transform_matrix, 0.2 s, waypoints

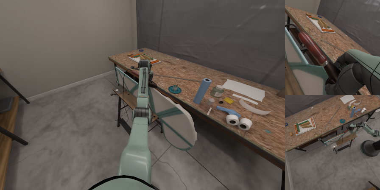R 749 -461 1069, 13 4 -99, 56 -83 4, 41, tips 20 36 148, 27 90 149, 5 102 149, -16 97 145. Base. Head -31 40. Camera 103 -44 1558, 65 -39 -65, -52 -86 0
matrix: 0.819 0.560 0.127 0.749 0.560 -0.828 0.041 -0.461 0.129 0.038 -0.991 1.069; gripper: 0.041; thumb: 0.020 0.036 0.148; index: 0.027 0.090 0.149; middle: 0.005 0.102 0.149; ring: -0.016 0.097 0.145
base: 0.000 0.000 0.000
head: -0.542 0.704

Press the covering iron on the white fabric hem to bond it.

matrix: 0.818 0.560 0.132 0.738 0.559 -0.828 0.049 -0.463 0.137 0.033 -0.990 1.065; gripper: 0.026; thumb: 0.021 0.065 0.137; index: 0.026 0.080 0.147; middle: 0.007 0.091 0.147; ring: -0.015 0.090 0.144
head: -0.543 0.704
